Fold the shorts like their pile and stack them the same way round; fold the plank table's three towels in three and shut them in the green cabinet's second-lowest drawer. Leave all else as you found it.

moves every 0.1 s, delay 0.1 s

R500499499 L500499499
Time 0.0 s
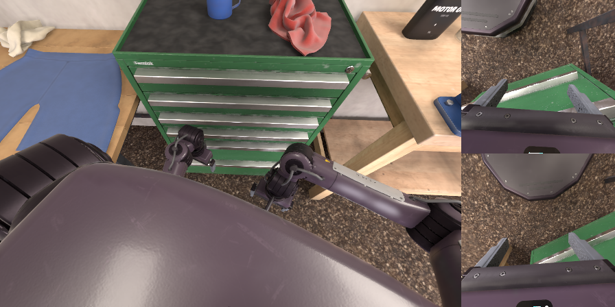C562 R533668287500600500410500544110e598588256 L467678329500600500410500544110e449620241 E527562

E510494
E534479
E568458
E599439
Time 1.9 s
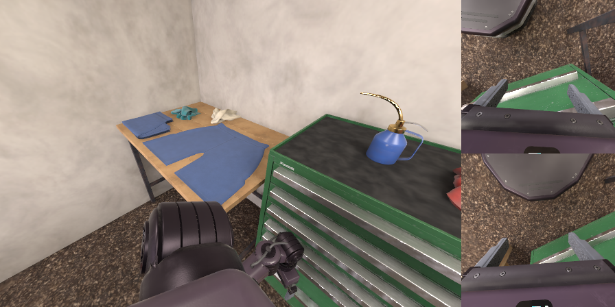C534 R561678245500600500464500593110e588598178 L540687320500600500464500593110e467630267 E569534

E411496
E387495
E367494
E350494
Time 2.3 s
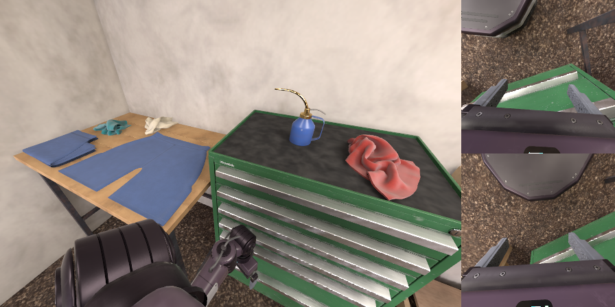C533 R549678267500600500430500572110e600598216 L501688328500600500430500572110e454631251 E546533

E337493
E329493
E326493
E327493
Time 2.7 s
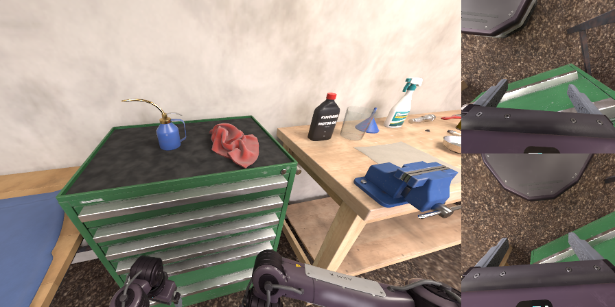C531 R511679290500600500400500508110e583599285 L434688304500600500400500508110e450631215 E505532

E334493
E345493
E361494
E380495
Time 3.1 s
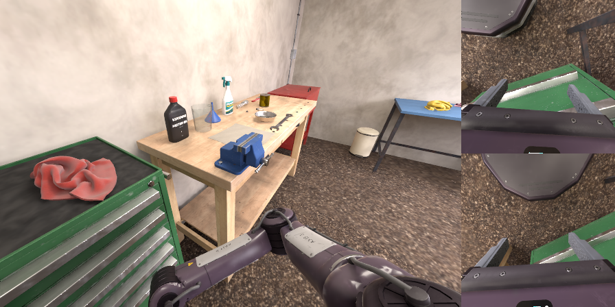C530 R467679281500600500420500440110e524599325 L400689241500600500420500440110e470632185 E464530

E403496
E428497
E456498
hold
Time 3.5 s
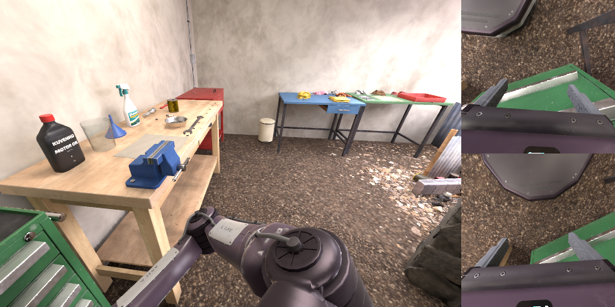C528 R448680263500600500451500413110e482600327 L403689199500600500451500413110e490632177 E440529

hold
hold
hold
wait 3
R500499500 L500498500
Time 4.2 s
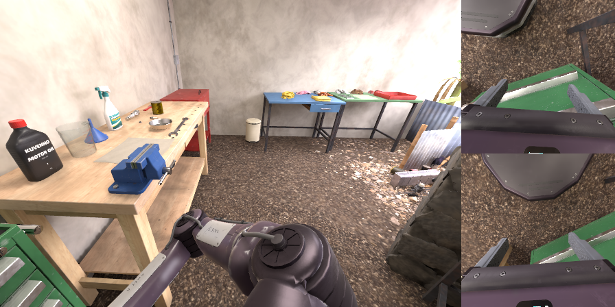C528 R446680261500600500456500410110e477600326 L404690194500600500455500410110e492632176 E437529

R500495500e500496500 L500495500e499496500
R501491500e500491500 L501491500e499491500
R501487500e500486500 L501487500e499486499
R501483500e500483500 L501484500e499483499
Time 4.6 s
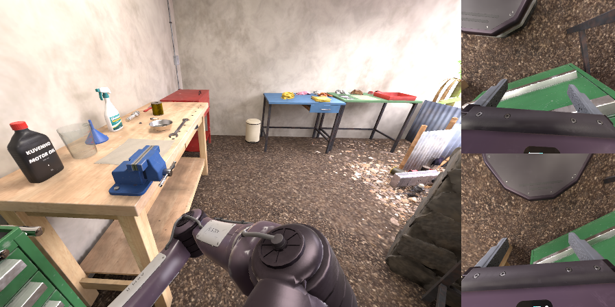C528 R446680261500600500456500410110e477601326 L404689194500600500455500410110e493633176 E437529

R501480500e500481500 L501480500e499481500
R501477500e499479500 L501476500e499480501
R500473500e499477501 L500473500e499480502
R500476500e499479500 L500476500e499480501
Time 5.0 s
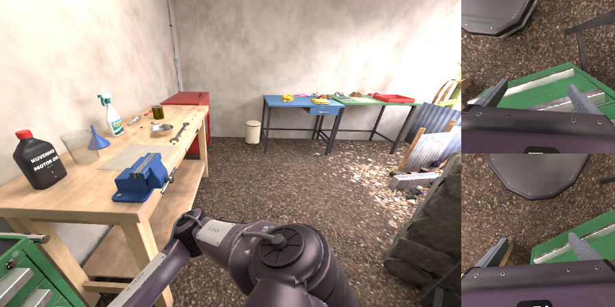C528 R446679261500600500456500410110e477601326 L404688194500600500455500410110e493633176 E437529

R501480500e500481500 L501480499e499480500
R501479499e500480500 L501479499e499480500
R501478499e500479500 L501478500e499480500
R501480500e500480500 L501480500e499480500
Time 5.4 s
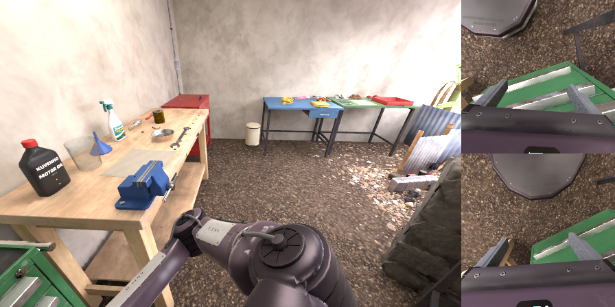C528 R446678261500600500456500410110e477601326 L404688194500600500455500411110e493634177 E437529

R501480500e500480500 L501480500e499480500
R501479500e500479500 L501478500e499480500
R501479500e500480500 L500479500e498480500
R501479500e500480500 L501479500e499480500
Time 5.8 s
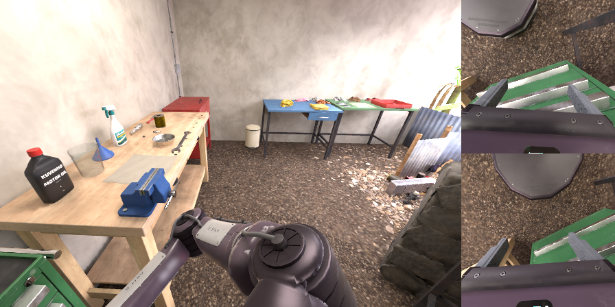C528 R446678261500600500456500410110e477601326 L404688194500600500455500410110e493633177 E437529

R500480500e500480500 L501479500e499480500
R500480500e500480500 L501480500e499480500
R501479500e500480500 L500480500e498480500
R501478500e500479500 L500478500e498480500
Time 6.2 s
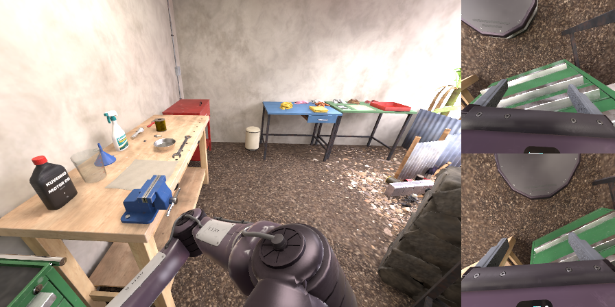C528 R446678261500600500456500410110e477601326 L404688194500600500455500410110e493633177 E437529

R501479500e500479500 L501479500e499480500
R501479500e500480500 L501479500e499480500
R501479500e500479500 L501478499e499480500
R501480500e500480500 L501480500e499480500
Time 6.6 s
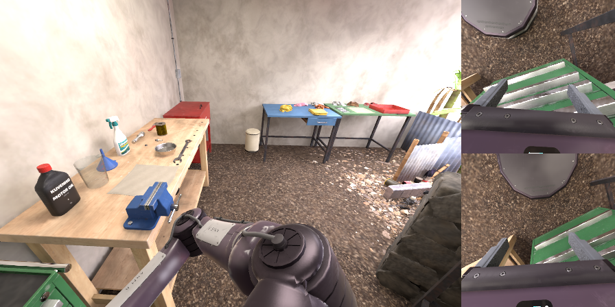C528 R446678261500600500456500410110e477601326 L404688194500600500455500411110e493634176 E437529

R501480499e500481500 L501481500e499480500
R501479499e500480500 L501479500e499480500
R501479500e500480500 L501479500e499480500
R501480500e500480500 L501479500e499480500
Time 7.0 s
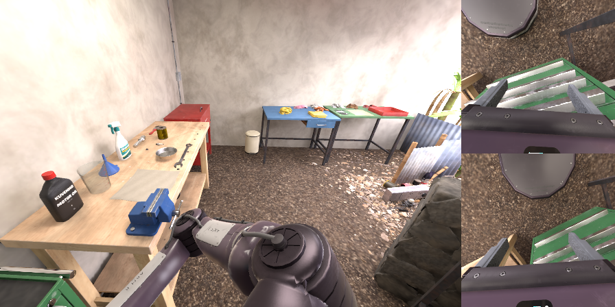C528 R446678261500600500456500410110e477601326 L404688194500600500455500410110e493633177 E437529

R501479500e500480500 L501479500e499480500
R501479500e500479500 L501479500e499480500
R501479500e500479500 L501479500e499480500
R501480500e500480500 L501480499e498480499
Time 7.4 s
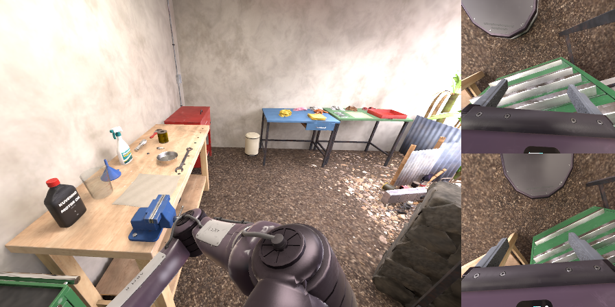C528 R446678261500600500456500410110e477601326 L404688194500600500455500410110e493633176 E437529

R501483500e501481500 L501483499e498480499
R501487500e501484500 L501487500e498482499
R501491500e500489500 L501491500e498489499
R501495500 L500495500e498496500
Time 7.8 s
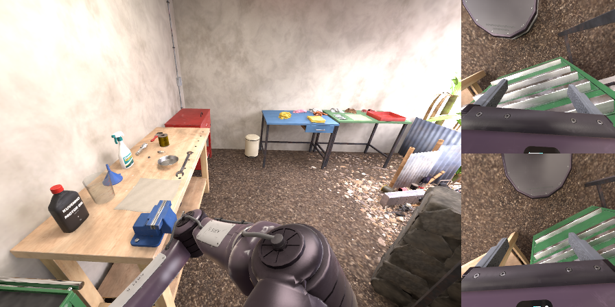C528 R446680261500600500455500410110e477601325 L404690194500600500455500410110e493633176 E437529

hold
hold
hold
E509503
E531513
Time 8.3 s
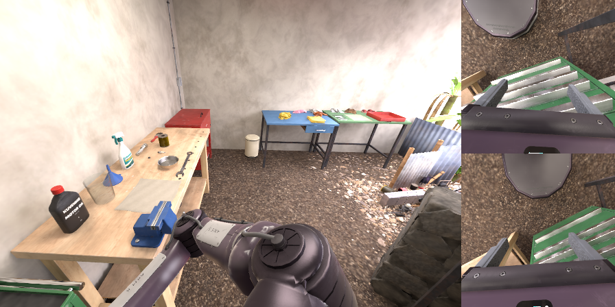C528 R446680261500600500455500410110e477600325 L404690194500600500455500411110e493632176 E437529

E563526
E596539
E622550
E638556
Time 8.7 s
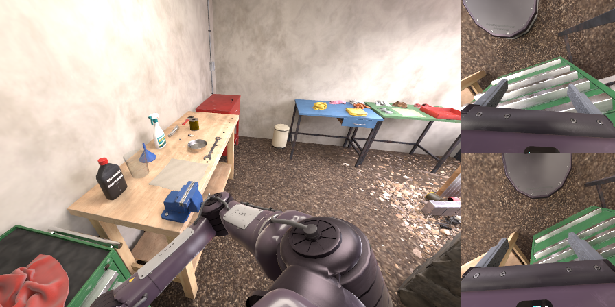C534 R455678272500600500437500423110e500598329 L399688217500600500437500423110e481630179 E450534

E641558
E632554
L501499499 E610545
E578532
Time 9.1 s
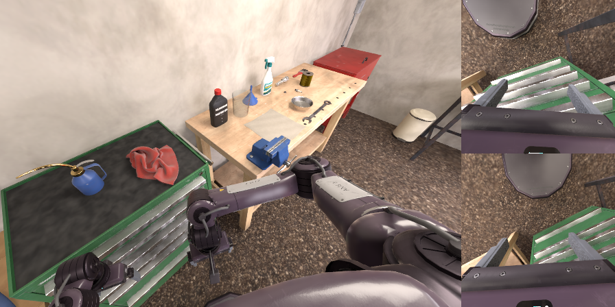C548 R488672292500600500404500472110e557593313 L411682278500600500404500472110e457625201 E484548

hold
hold
hold
hold
